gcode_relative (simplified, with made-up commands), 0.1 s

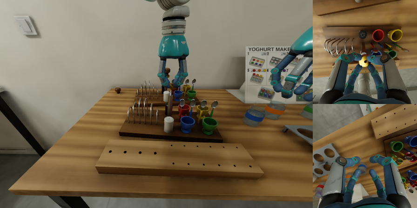R 387 -308 190, 1 -1 -100, 94 35 1, 34, tips 0 -23 123, 24 0 123, 0 24 123, -23 0 123. L 493 -50 174, 0 -5 -100, 62 -78 3, 20, tips 0 16 121, 18 0 122, 0 -18 122, -18 0 122. Base. Head 0 30. Camera 167 -1 286, 86 0 -50, 0 -100 0

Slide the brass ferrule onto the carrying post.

T1 G91 G1 X0.0 Y0.0 Z0.0 A0.0 B0.0 C0.0 S33.9
T2 G91 G1 X-0.3 Y-0.2 Z-0.4 A-1.4 B0.1 C0.0 S5.4
